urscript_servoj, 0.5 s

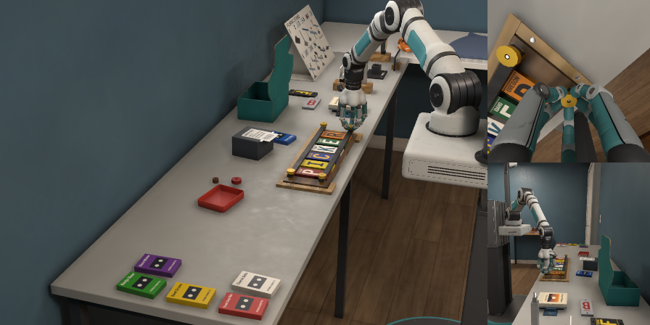R joints 53 59 73 0 48 140, 452 -522 56, 0 -1 -100, -98 22 0, 21, tips 0 -18 147, 17 -5 147, 11 15 147, -11 15 146, -17 -6 147. Torso joints 733. Base. Camera -37 2014 1078, 31 -85 -42, -94 -34 -1
servoj([0.9264, 1.0251, 1.2763, -0.0042, 0.8328, 2.4419])
rq_move(222)
set_thumb([0.000, -0.018, 0.147])
set_index([0.017, -0.005, 0.147])
set_middle([0.011, 0.015, 0.147])
set_ring([-0.011, 0.015, 0.146])
set_little([-0.017, -0.006, 0.147])
set_torso([0.733])
set_base([0.000, 0.000, 0.0000])

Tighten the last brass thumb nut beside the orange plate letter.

servoj([0.9255, 1.0267, 1.2724, -0.0055, 0.8389, 2.8838])
rq_move(215)
set_thumb([0.000, -0.020, 0.146])
set_index([0.019, -0.006, 0.146])
set_middle([0.013, 0.017, 0.147])
set_ring([-0.012, 0.017, 0.146])
set_little([-0.019, -0.006, 0.147])
set_base([0.000, 0.000, 0.0001])
